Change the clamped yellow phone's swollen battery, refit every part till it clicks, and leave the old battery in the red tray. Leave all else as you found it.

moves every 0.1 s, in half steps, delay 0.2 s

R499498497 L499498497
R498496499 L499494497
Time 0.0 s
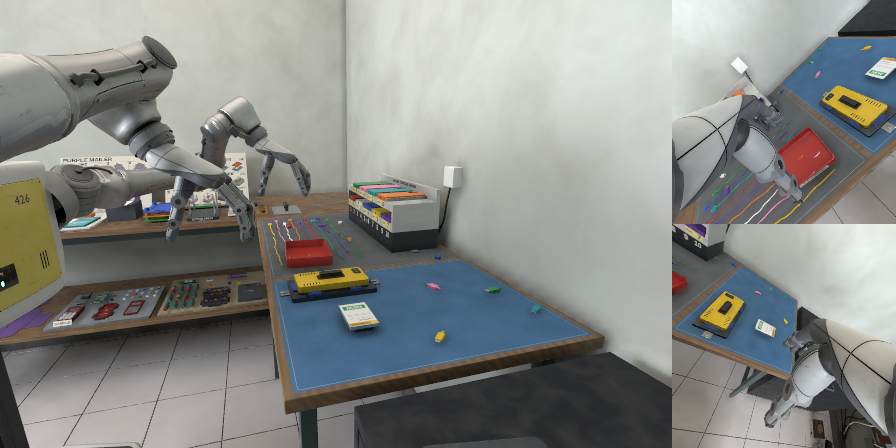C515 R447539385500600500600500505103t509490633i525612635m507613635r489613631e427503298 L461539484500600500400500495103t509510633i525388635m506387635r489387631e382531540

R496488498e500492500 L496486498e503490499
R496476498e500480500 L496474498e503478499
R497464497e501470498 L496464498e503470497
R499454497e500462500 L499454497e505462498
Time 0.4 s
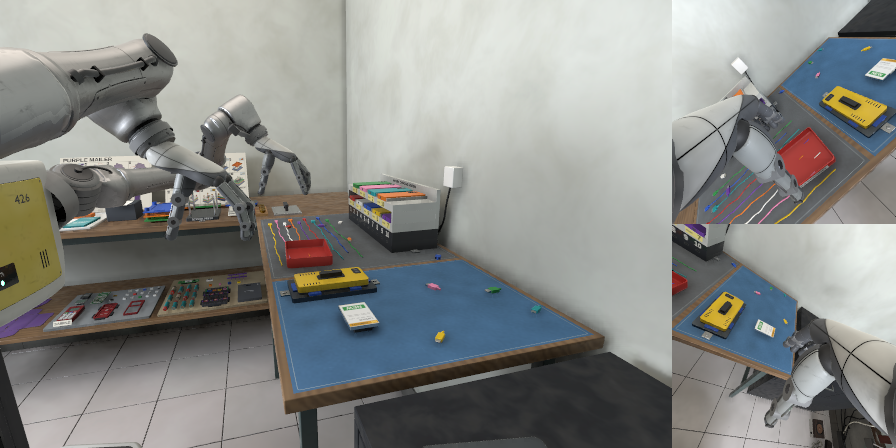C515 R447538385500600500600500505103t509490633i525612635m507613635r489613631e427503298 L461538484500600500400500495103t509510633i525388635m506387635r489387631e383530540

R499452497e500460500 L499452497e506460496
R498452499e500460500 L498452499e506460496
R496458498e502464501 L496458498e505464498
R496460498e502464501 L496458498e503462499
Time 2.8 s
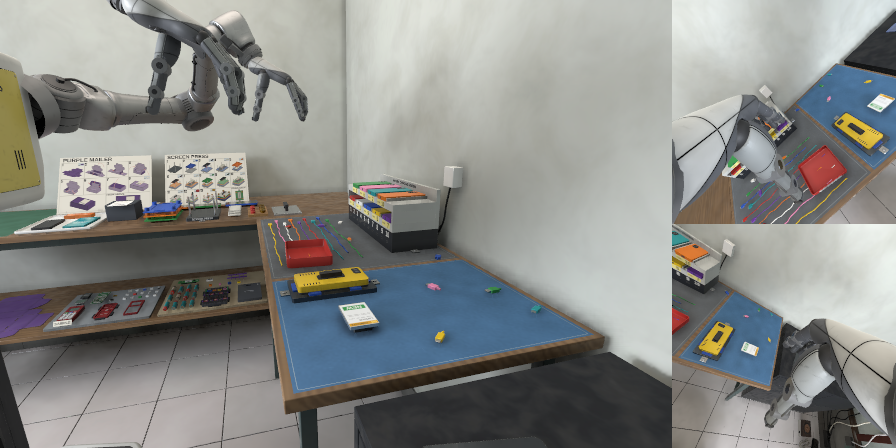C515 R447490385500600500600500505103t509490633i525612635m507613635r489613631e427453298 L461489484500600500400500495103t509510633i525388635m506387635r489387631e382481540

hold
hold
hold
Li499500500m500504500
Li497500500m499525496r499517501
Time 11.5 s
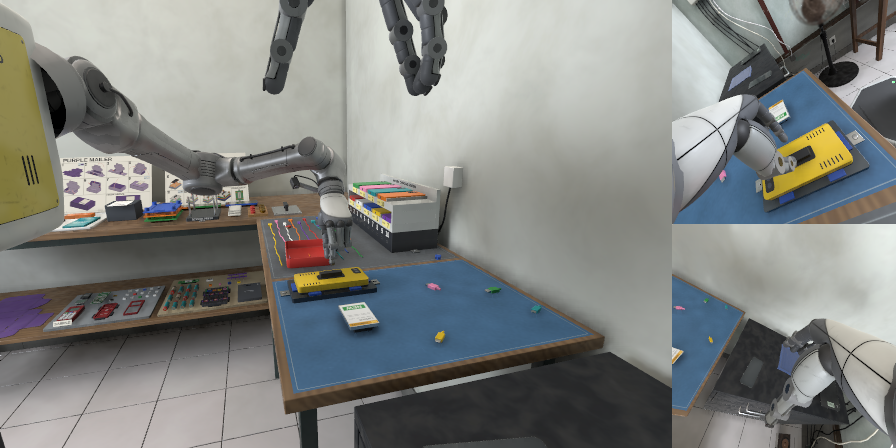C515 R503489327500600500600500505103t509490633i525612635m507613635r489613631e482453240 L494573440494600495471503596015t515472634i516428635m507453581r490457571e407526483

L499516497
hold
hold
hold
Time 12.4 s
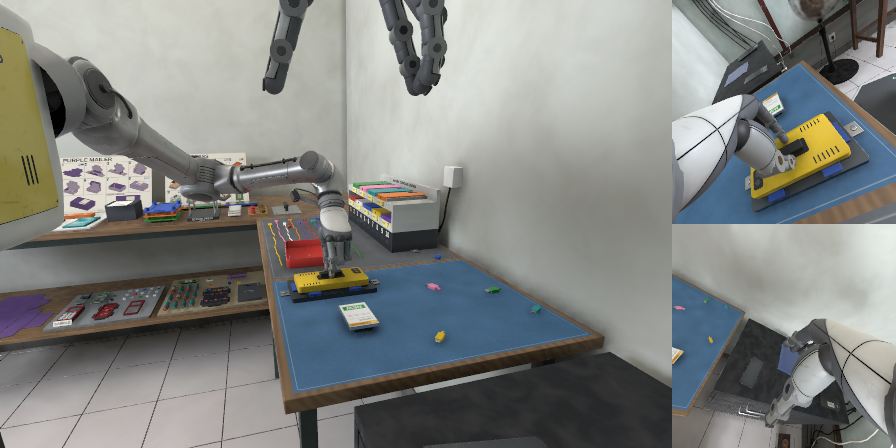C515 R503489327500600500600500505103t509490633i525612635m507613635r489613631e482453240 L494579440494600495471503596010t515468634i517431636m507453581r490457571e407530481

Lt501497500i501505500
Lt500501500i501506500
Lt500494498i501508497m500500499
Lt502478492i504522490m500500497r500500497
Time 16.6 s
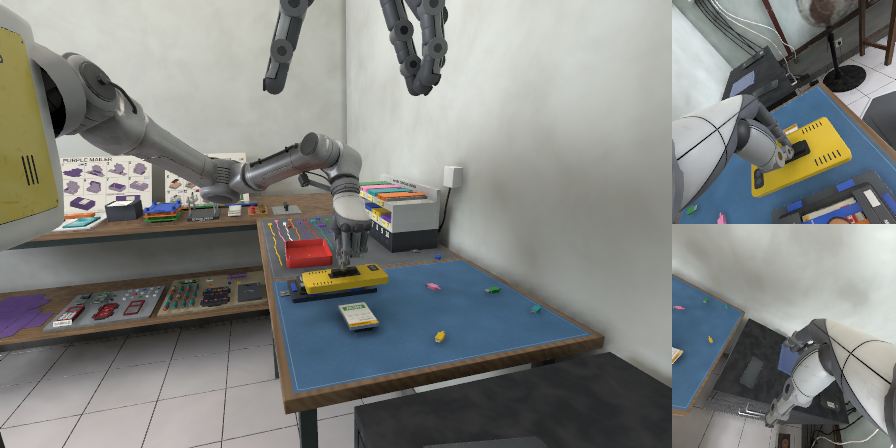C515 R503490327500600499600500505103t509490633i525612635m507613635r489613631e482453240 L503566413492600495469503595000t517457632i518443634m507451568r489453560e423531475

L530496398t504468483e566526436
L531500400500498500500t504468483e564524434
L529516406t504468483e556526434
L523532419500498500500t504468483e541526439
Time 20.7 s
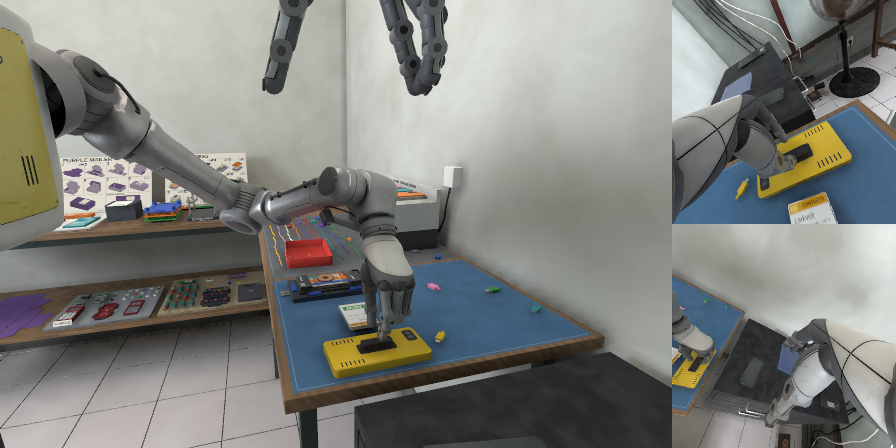C515 R503490327500600500600500505103t509490633i525612635m507613635r489613631e482453240 L515578376490599495467502594012t515470634i517429635m507453580r489457571e443544451

L489488578500502500500t498511500i499489500
L490496591t498511500i500489500
L490498596501500498500t498511500i500489500
L488498597t498511500i500489500
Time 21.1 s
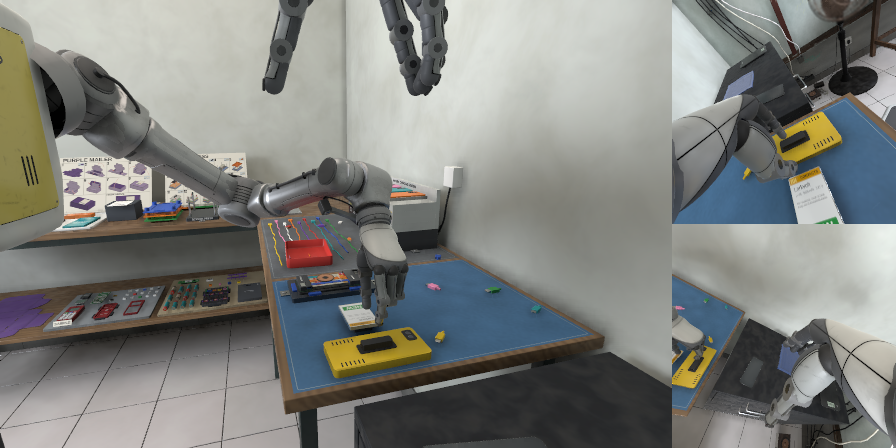C515 R503490327500600500600500505103t509490633i525612635m507613635r489613631e482453240 L514575387490599495468502595027t514479634i516419636m507453580r489457571e439540458

L488498597t498510500i500490500
L488498597502502501500
L488498597
L488498597
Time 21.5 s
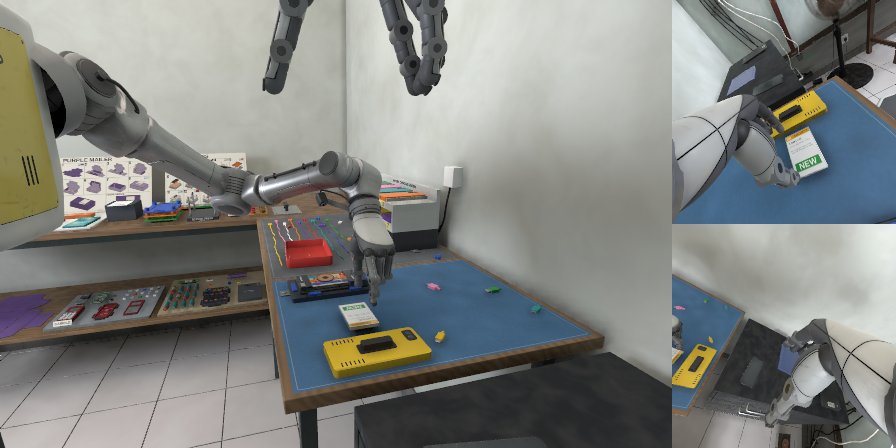C515 R503489327500600500600500505103t509490633i525612635m507613635r489613631e482453240 L512575407492600495468502595048t511493634i516405636m507453580r489457571e431536468

L488498597501500498500
L487502592
L489506584
L490518570
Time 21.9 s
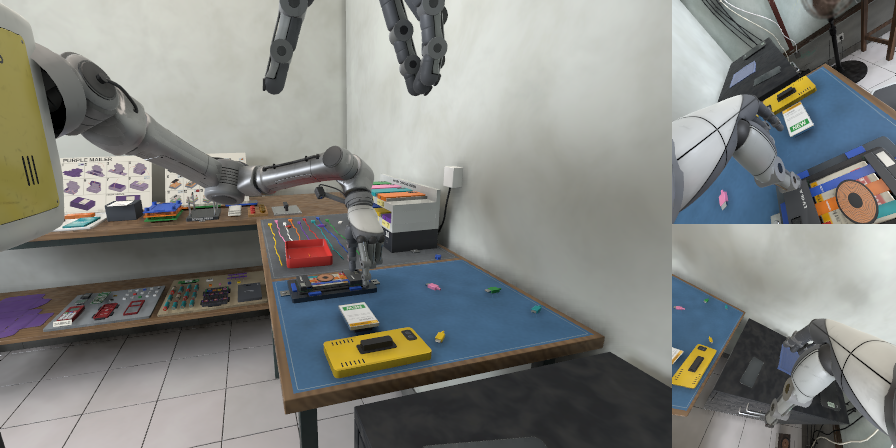C515 R503490327500600500600500505103t509490633i525612635m507613635r489613631e482453240 L510575428492600495468502595053t511496634i516402636m507453580r489457571e424530475

L493528553502502501500
L495532528
L497530507
L498518499
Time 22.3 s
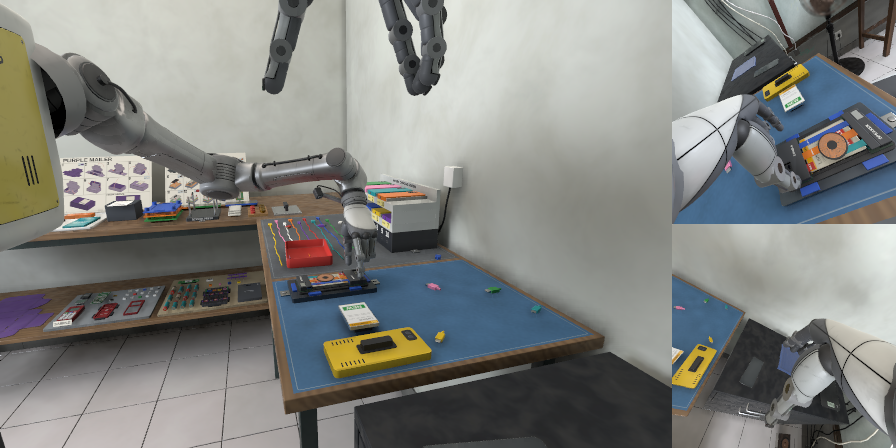C515 R503489327500600500600500505103t509490633i525612635m507613635r489613631e482453240 L508579443492600495469502595053t511496634i516402636m507453580r489457571e421528478

L497506497
hold
hold
hold
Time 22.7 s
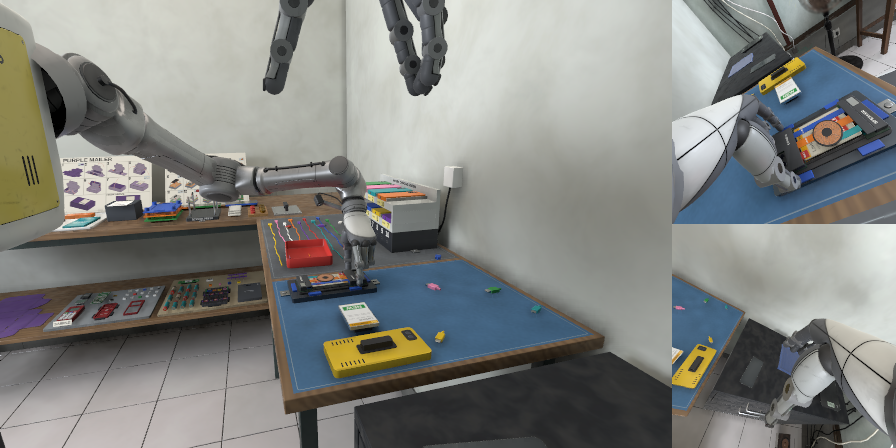C515 R503490327500600500600500505103t509490633i525612635m507613635r489613631e482453240 L508583445492600496469502595053t511496634i516402636m507453580r489457571e421530477

hold
L499496497
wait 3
Lt500498500i500502500
Lt501495500i500506500
Lt501492500i500509500
L499498497t500498500i500502500
Lt500486499i501513499m500500498r500499498
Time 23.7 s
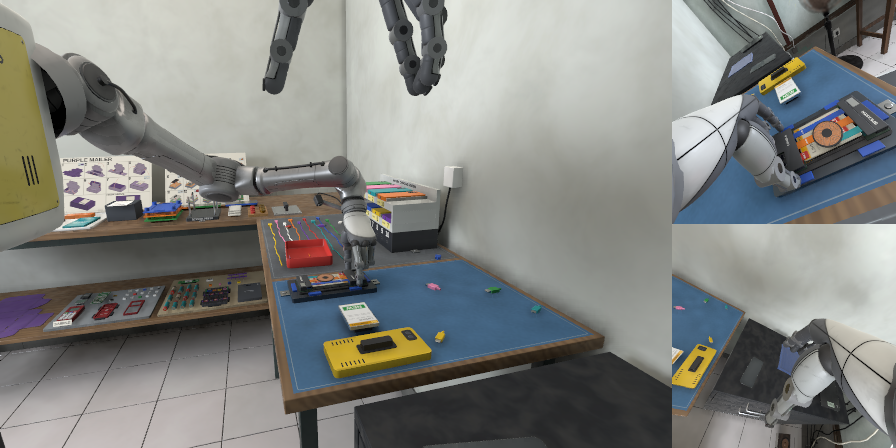C515 R503489327500600500600500505103t509490633i525612635m507613635r489613631e482453240 L508583444492600496469502595050t511495634i516404636m507453580r489457571e421530477

Lt501472497i502527497m500500496r500500497
Lt503462493i504536493
Lt502463493i503535493m500500497r500500497
Lt503461492i503537492m500500497r500500497
Lt503461492m500500497r500500497
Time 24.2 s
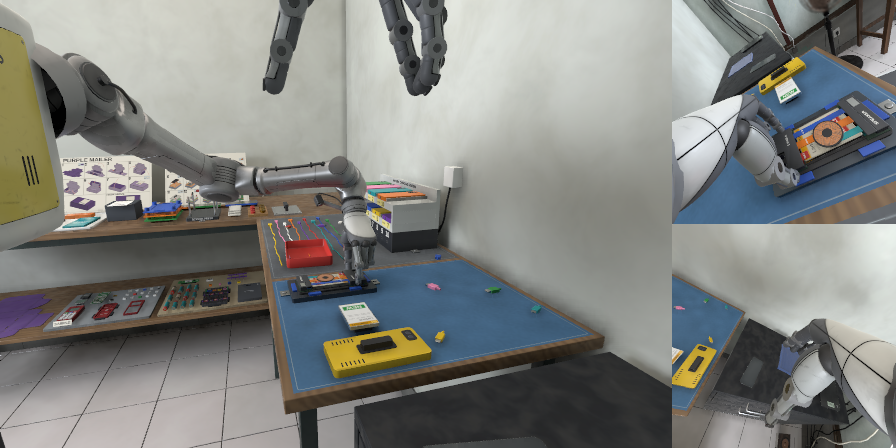C515 R503490327500600500600500505103t509490633i525612635m507613635r489613631e482453240 L508583444492600496469502595042t512490634i517410636m507453577r489457568e421530477

Lt503461492m500500497r500499497
Lt503461492m500500497r500499497
Lt503461492m500500497r500499497
L499496497t503461492m500500497r500499497
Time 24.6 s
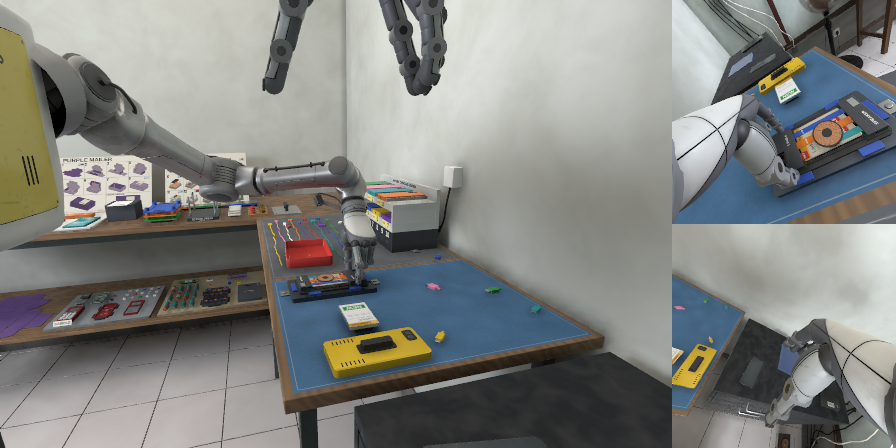C515 R503489327500600500600500505103t509490633i525612635m507613635r489613631e482453240 L508583444492600496469502595042t512490634i516410635m507453573r489456565e421530477

L499492497t503461492m500499497
L499490497t503461492r500498499
L499488497t503461492r500498499
L499484497t503461492
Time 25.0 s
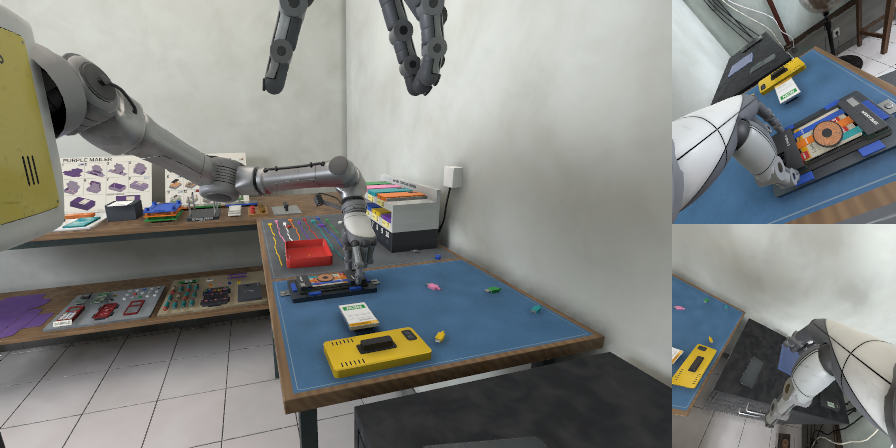C515 R503490327500600500600500505103t509490633i525612635m507613635r489613631e482453240 L508583444492600496469502595042t512490634i516410635m507452569r489455561e421530477

L499482497t503461491
L496482498t503461492
L496492498t503461492
L498492499t502462492
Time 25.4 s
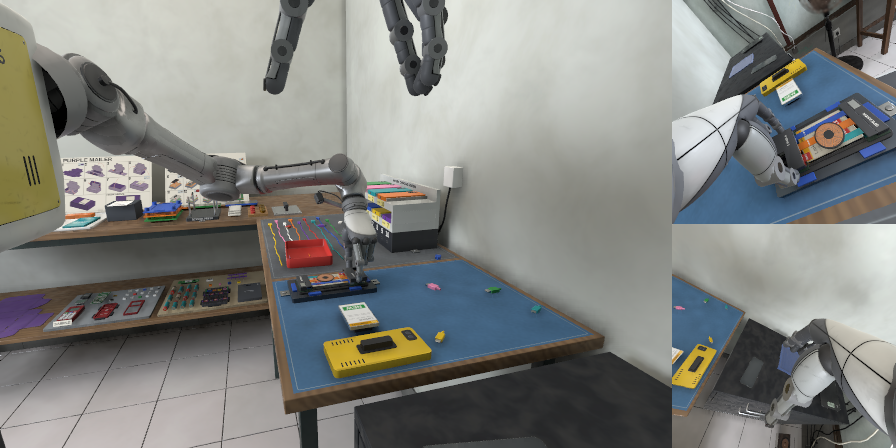C515 R503489327500600500600500505103t509490633i525612635m507613635r489613631e482453240 L508581444492600496469502595042t512489634i516410635m507452568r489453560e421529477

L498492499t502461492
L498488499t502461492
L498486499t502461492
L499484497t502461492
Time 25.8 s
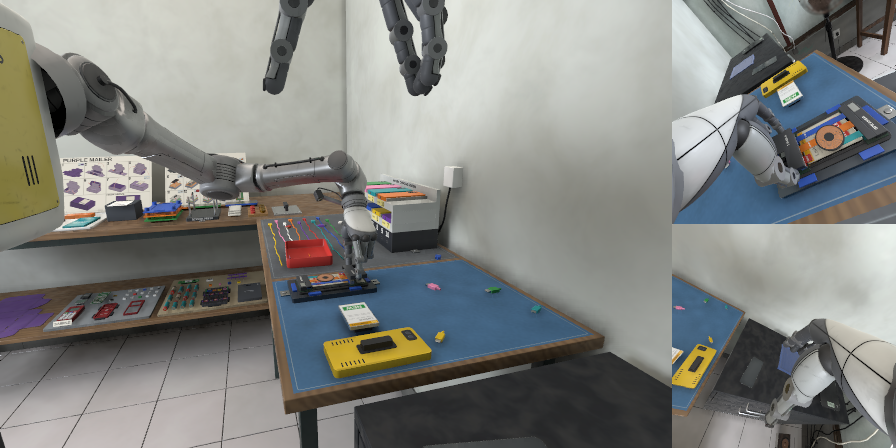C515 R503490327500600500600500505103t509490633i525612635m507613635r489613631e482453240 L508580444492600496469502595042t512489634i516410635m507452568r489453560e421528478

L497484497t502461492
L498486499t502461492
Lt502462492
Lt502462492
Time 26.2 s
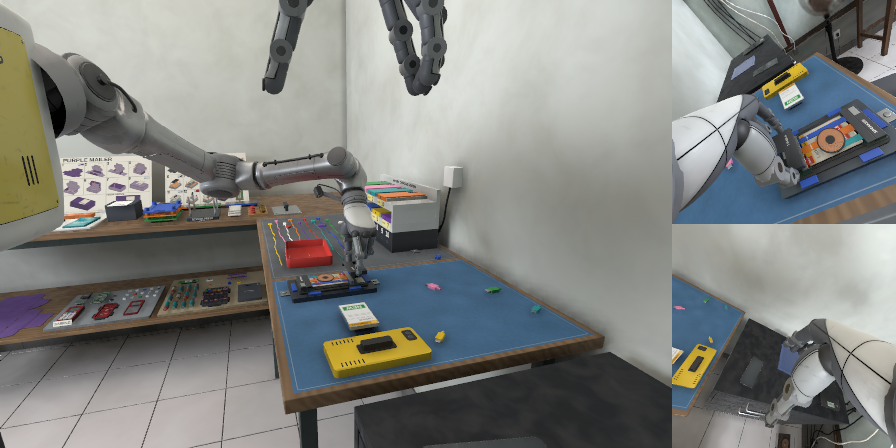C515 R503489327500600500600500505103t509490633i525612635m507613635r489613631e482453240 L508577444492600496469502595042t512489634i516410635m507452568r489453560e421527478

L497498497t502461492
Lt502461492
L509496499t501466494i503533494
L528496501t501470495i503530495
L555498503499500502500t500472496i503527496
L580498505t500474496i503526496
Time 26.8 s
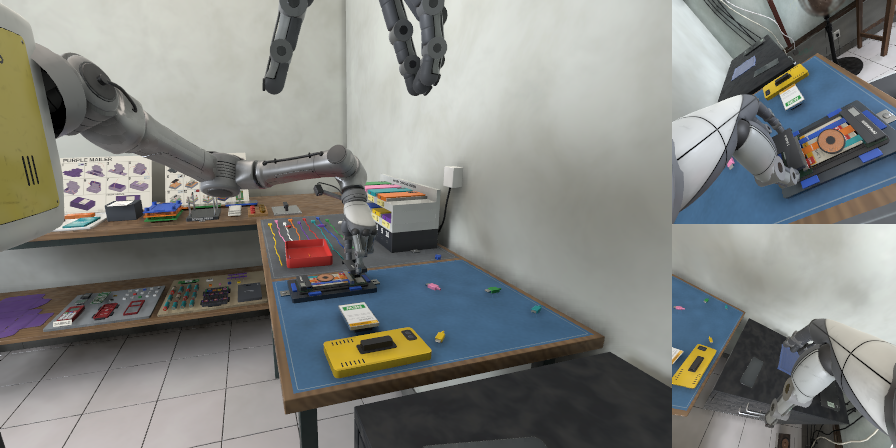C515 R503489327500600500600500505103t509490633i525612635m507613635r489613631e482453240 L509576444492600496469502595042t512489634i516410635m507452568r489453560e421527478

L594498504501500503500t500475497i502524497
L600500505t500476497i502523497
L585516505502500501500t500477497
L558540502t500477497i501522497
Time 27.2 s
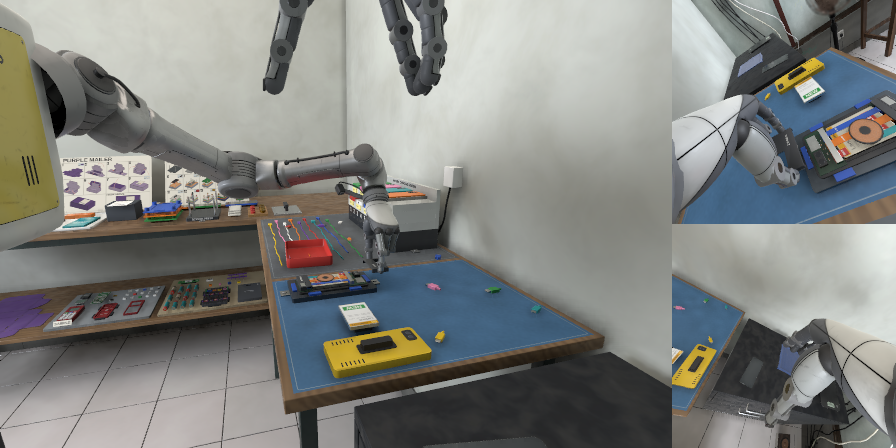C515 R503490327500600499600500505103t509490633i525612635m507613635r489613631e482453240 L524577446490599495469502595042t512490634i517410636m507452568r489453560e437526471

L528552501t500478497
L509544499t500478497i501521497
L500528500501500498500t500478498
Lt500478498
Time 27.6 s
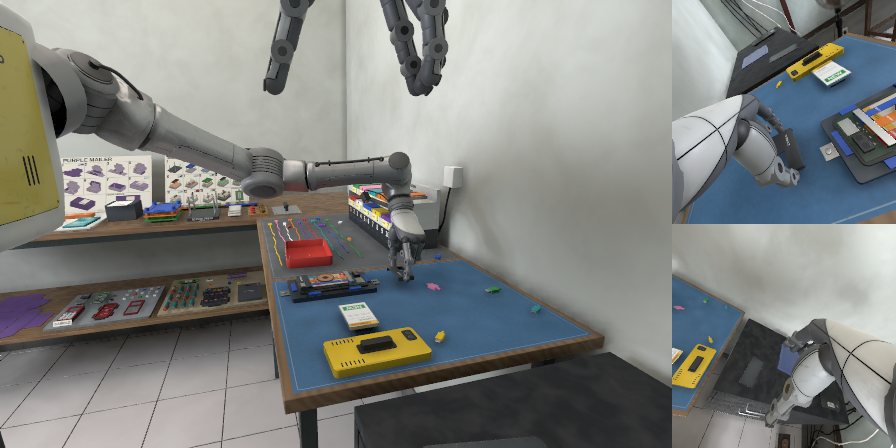C515 R503490327500600500600500505103t509490633i525612635m507613635r489613631e482453240 L537584447489599495469502595043t512490634i517410636m507452568r489453560e453524459

Lt500478498
Lt500478498i501520498
Lt501478498
Lt500489500i500510500
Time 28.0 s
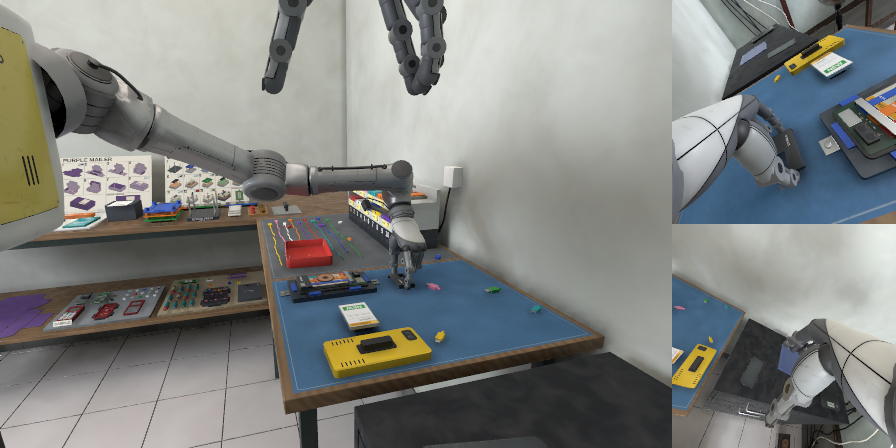C515 R503489327500600500600500505103t509490633i525612635m507613635r489613631e482453240 L537588447490599495470502595043t512490634i517410635m507452568r489453560e454525457

Lt500501500i500501500
Li501500500
Lt500501500i501500500
Li500499500
Lt500501500
Lt499505500i499495500m500500501r500500501
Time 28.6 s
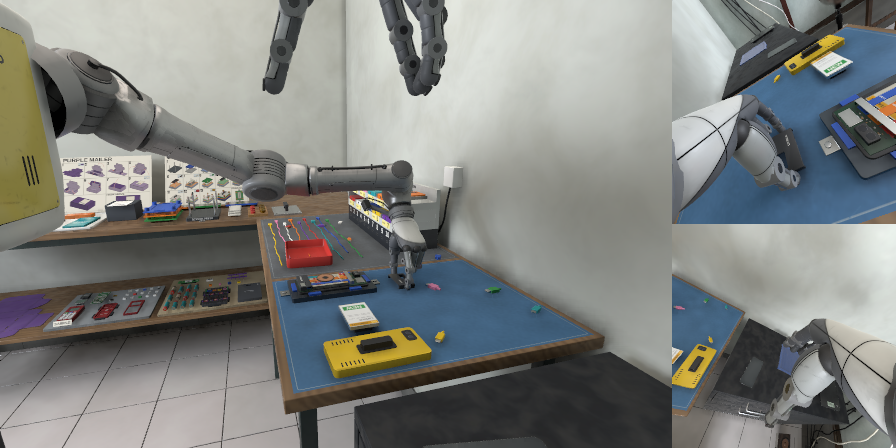C515 R503490327500600500600500505103t509490633i525612635m507613635r489613631e482453240 L538588447490599495470502595046t512492634i518408636m507452568r489453560e454525457

Lt499507500i499493500m500501506r500502505
Lt499507500m500502508r500501505
Li500498500m500501508r500501506
Lt500500499m500500506r500501505
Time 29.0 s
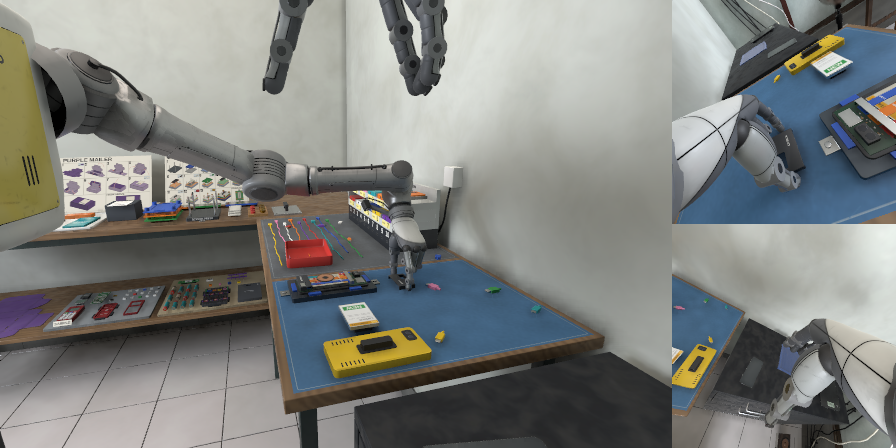C515 R503490327500600500600500505103t509490633i525612635m507613635r489613631e482453240 L537588447490599495470502595052t511496634i517404636m507452570r489454562e454525457

L496494498t500499500i500501500r500501505
L496490498t500498500r500502504
L497486497t500498501m500500501
L497482497t500498500
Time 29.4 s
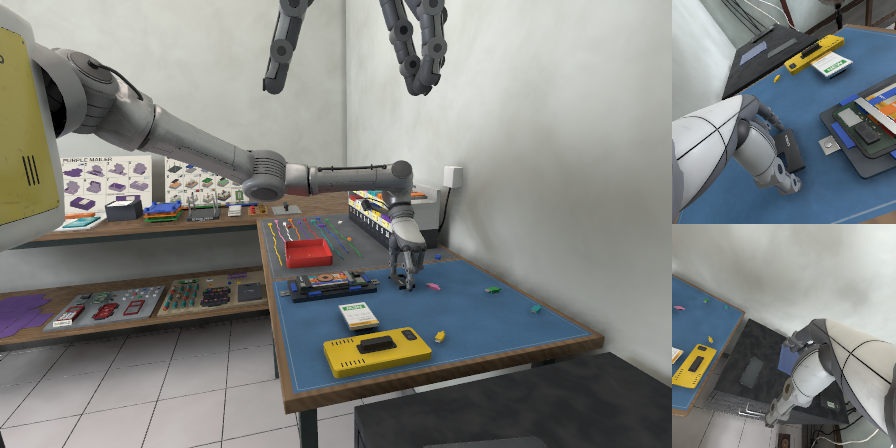C515 R503490327500600500600500505103t509490633i525612635m507613635r489613631e482453240 L537588447490599495470502595055t511499633i517401636m507453579r489455569e454525458

L497480497t500498500
L494472498
L491458496
L472450495
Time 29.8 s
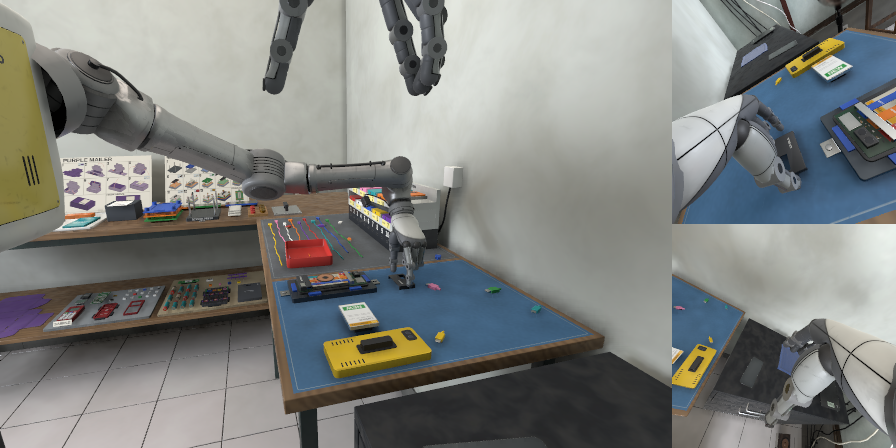C515 R503489327500600500600500505103t509490633i525612635m507613635r489613631e482453240 L537585447490599495470502595053t511497634i517402636m507453580r489457571e453524459

L438456487
L409470484
L396484480500500500500
L392494479
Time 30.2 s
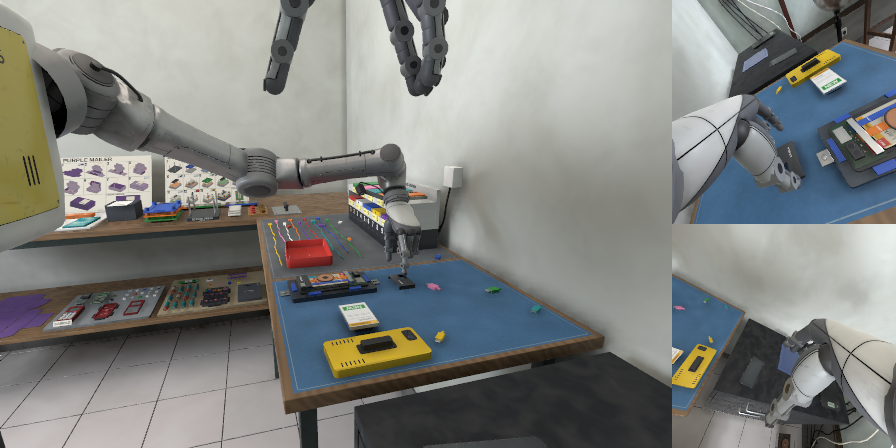C515 R503490327500600500600500505103t509490633i525612635m507613635r489613631e482453240 L532577446490599496470501595052t511496634i517402636m507453580r489457571e446524466

L392500479498500499500
L391500481
L391500481498500499500e402492537
L390498478e404486533
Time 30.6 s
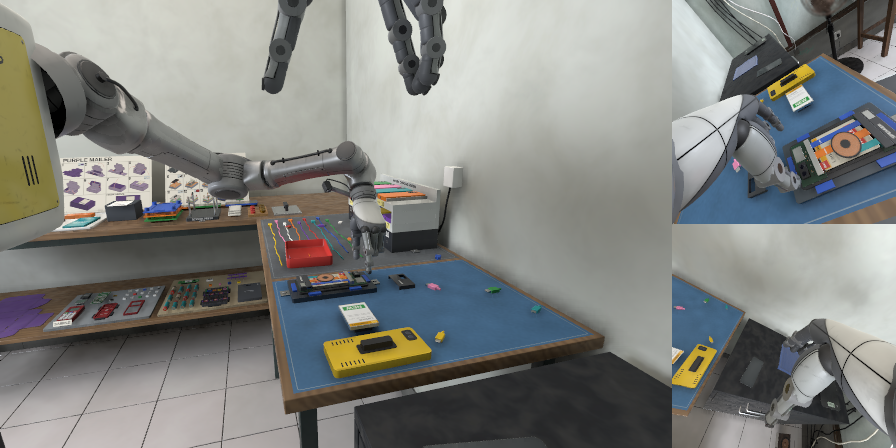C515 R503489327500600500600500505103t509490633i525612635m507613635r489613631e482453240 L510575442491600496469501595052t511496634i517402636m507453580r489457571e424528477

L390500478
L402510481500500500500
L420526484
L448536489
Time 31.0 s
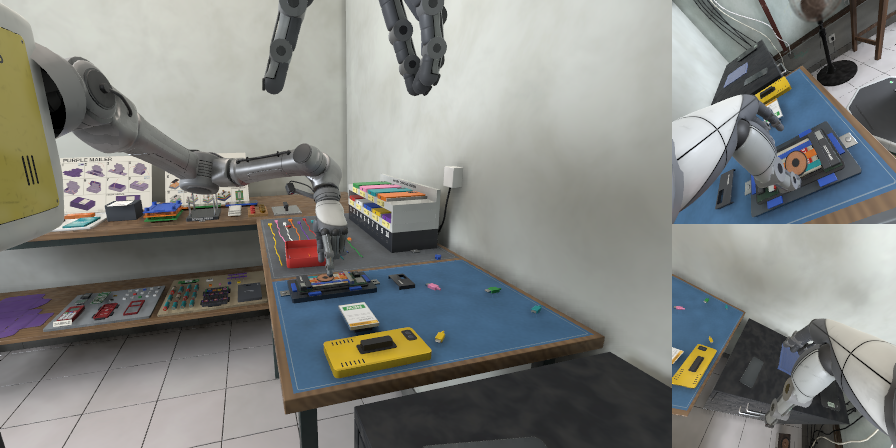C515 R503489327500600500600500505103t509490633i525612635m507613635r489613631e482453240 L488575438492600496469501595052t511496634i517402636m507453580r489457571e403525484

L476538496
L493528497
L497514497
hold
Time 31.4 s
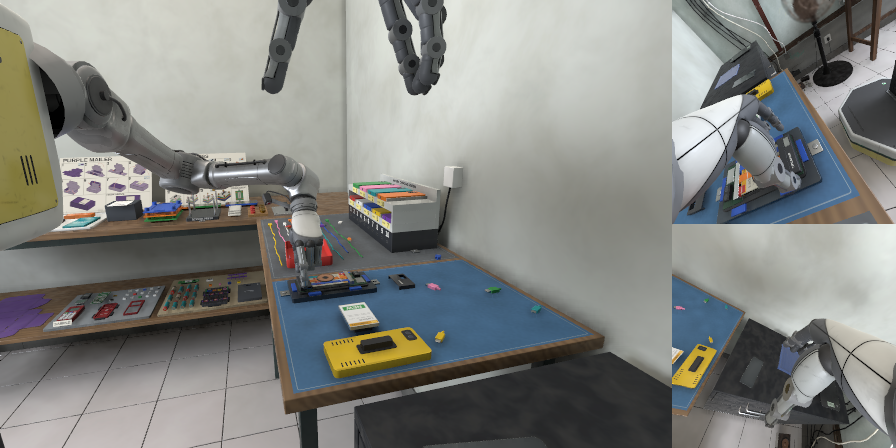C515 R503489327500600500600500505103t509490633i525612635m507613635r489613631e482453240 L477581436492600496469501595052t511496634i517402636m507453580r489457571e392526485

hold
Lt500499500i500501500
Lt501496500i500504500
Lt501492500i499508500
